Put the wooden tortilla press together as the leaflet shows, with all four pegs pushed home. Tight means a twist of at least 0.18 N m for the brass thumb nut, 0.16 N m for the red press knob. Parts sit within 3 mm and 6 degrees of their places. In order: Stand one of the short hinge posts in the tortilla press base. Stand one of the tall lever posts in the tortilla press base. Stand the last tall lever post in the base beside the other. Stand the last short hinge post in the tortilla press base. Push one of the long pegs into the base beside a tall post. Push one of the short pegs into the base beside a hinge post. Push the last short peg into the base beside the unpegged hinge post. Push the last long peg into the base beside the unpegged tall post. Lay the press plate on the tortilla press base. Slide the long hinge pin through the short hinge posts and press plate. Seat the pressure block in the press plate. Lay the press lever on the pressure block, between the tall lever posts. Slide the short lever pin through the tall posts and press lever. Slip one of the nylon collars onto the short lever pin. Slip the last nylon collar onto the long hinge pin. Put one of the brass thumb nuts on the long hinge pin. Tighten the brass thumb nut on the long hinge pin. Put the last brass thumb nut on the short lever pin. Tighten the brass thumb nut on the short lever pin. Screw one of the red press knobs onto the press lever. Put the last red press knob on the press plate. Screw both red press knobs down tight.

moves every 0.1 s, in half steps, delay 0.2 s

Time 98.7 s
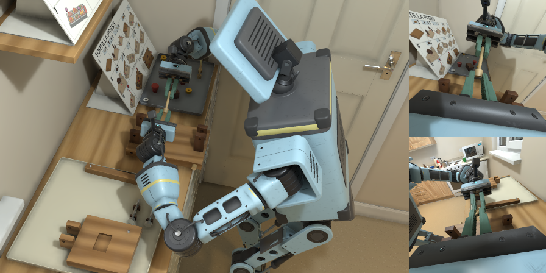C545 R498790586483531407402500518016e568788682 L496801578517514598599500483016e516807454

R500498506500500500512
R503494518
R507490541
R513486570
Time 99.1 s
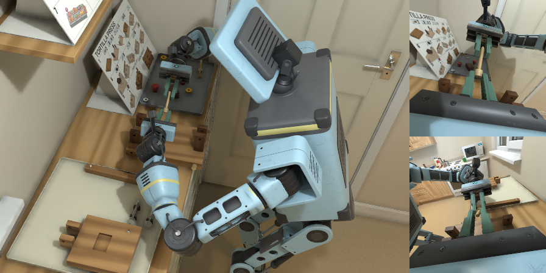C545 R498790586483531407402500518022e568788682 L496801578517514598599500483016e515807454

R516486592503498503500 L490508491491500502500
R514492604510494509500 L474520474478500504500
R510502598520488516500e531476515 L454534456463500506500
R501510584532478526500e507476506 L438548439450500509500
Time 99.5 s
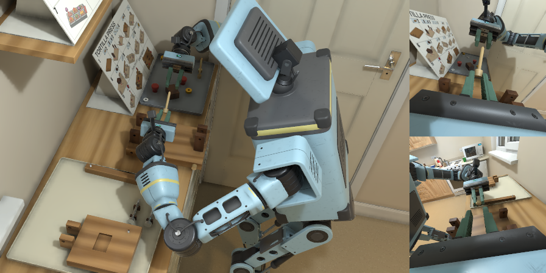C545 R500788601483532407402499518024e576786687 L496802577517516597598500483016e515806453

R495516569539472532500 L431552428443500511500
R492522556541468532500 L430552424441500510500
R492520552541464532500 L432552425443500511500e479438509
R492520550539462530500 L433552427445500509500
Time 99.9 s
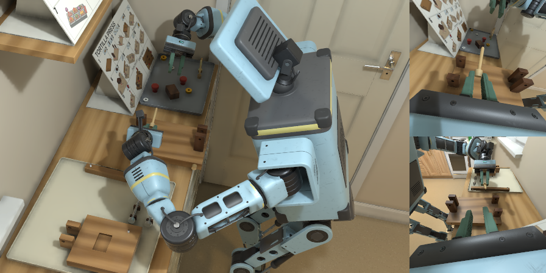C545 R501789620488549413402479501024e579782688 L483811565515549586598500482016e511793450

R493520548538460527500 L441554436452500509500
R490520549537458525500 L453560447460500507500
R491518545533460522500 L467560464474500505500
R494514536527466516500 L484552483487500502500
